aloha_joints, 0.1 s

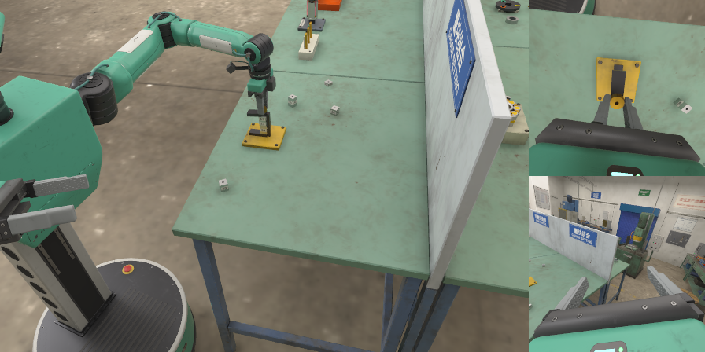R joints 69 43 -14 132 -112 74 9, 500 -171 506, 76 65 -7, 62 -68 38, 110. L joints 79 99 -76 109 -87 92 -165, 399 605 127, 1 0 -100, -9 100 0, 24. Torso joints 568. Base. Camera 935 -409 916, -35 63 -69, 90 43 -6
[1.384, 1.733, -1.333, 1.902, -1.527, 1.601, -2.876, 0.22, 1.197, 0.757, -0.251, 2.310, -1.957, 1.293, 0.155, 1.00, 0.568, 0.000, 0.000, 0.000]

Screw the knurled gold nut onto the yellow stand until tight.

[1.383, 1.735, -1.333, 1.907, -1.525, 1.601, -2.876, 0.00, 1.197, 0.758, -0.250, 2.310, -1.956, 1.293, 0.154, 1.00, 0.568, 0.000, 0.000, 0.000]
